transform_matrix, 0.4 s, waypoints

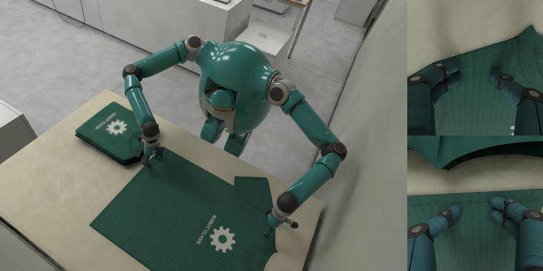R 481 -114 18, 0 0 -100, -100 -10 0, 44, tips 0 -31 146, 12 30 147, -12 31 147. L 417 490 18, 0 -1 -100, 99 10 0, 45, tips 0 32 146, 12 -31 147, -12 -31 147. Base. Camera 975 443 1098, -55 -33 -76, -60 80 9
right matrix: 0.097 -0.995 0.001 0.481 -0.995 -0.097 -0.002 -0.114 0.003 -0.001 -1.000 0.018; gripper: 0.044; thumb: 0.000 -0.031 0.146; index: 0.012 0.030 0.147; middle: -0.012 0.031 0.147
left matrix: -0.101 0.995 0.000 0.417 0.995 0.101 -0.006 0.490 -0.006 -0.001 -1.000 0.018; gripper: 0.045; thumb: 0.000 0.032 0.146; index: 0.012 -0.031 0.147; middle: -0.012 -0.031 0.147
base: 0.000 0.000 0.000

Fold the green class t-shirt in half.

right matrix: 0.097 -0.995 0.003 0.482 -0.995 -0.097 -0.004 -0.114 0.004 -0.003 -1.000 0.016; gripper: 0.028; thumb: 0.000 -0.021 0.145; index: 0.012 0.023 0.147; middle: -0.012 0.023 0.147
left matrix: -0.101 0.995 0.001 0.417 0.995 0.101 -0.006 0.490 -0.006 0.001 -1.000 0.015; gripper: 0.030; thumb: 0.000 0.023 0.146; index: 0.012 -0.022 0.147; middle: -0.012 -0.023 0.147
